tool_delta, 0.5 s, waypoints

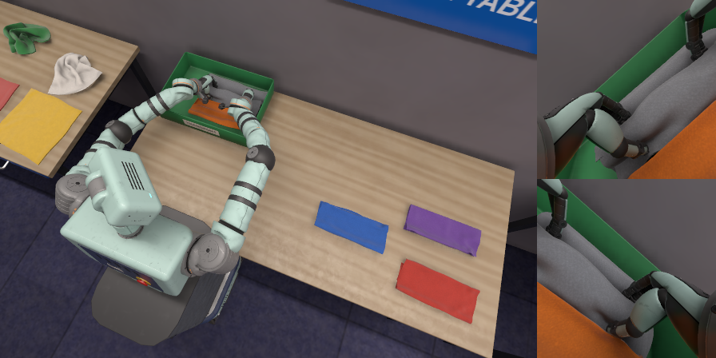R -92 1093 751, -5 97 24, 38 -21 90, 33, tips 11 6 104, 19 52 107, 4 51 106. L -241 1092 813, 21 97 14, -37 22 -90, 32, tips 15 -6 105, 18 -50 106, 4 -52 106. Base. Camera 1122, 0 94 34, 100 0 0

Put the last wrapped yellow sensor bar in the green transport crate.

R500501501500500500517t502504500i499517498m500523497 L500500500500500500517t498496500i500481499m499478498 B500500500
